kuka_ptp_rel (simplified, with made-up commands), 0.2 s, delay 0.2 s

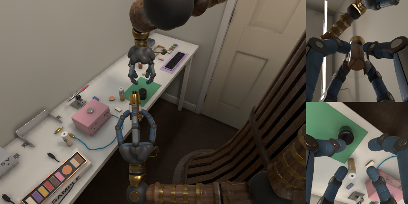R joints -48 88 121 120 109 71 46, 528 -250 941, -2 11 -99, 55 83 8, 62, tips 0 -41 179, 41 -1 178, 1 41 178, -41 0 179. L joints -28 -8 28 81 130 -90 -108, 501 48 1007, 16 -81 57, 8 -56 -82, 38, tips 0 28 178, 29 0 178, 0 -29 178, -28 0 177. Torso joints 471. Base. Camera 395 495 1548, 6 -69 -72, -99 -12 3

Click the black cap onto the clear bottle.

R: PTP_REL {A1 0.46, A2 -1.70, A3 1.31, A4 -1.71, A5 1.58, A6 -1.19, A7 -0.24}
R: GRIP(62.9)
L: PTP_REL {A1 0.00, A2 -0.03, A3 -0.01, A4 0.05, A5 0.02, A6 0.01, A7 0.01}
L: GRIP(22.8)
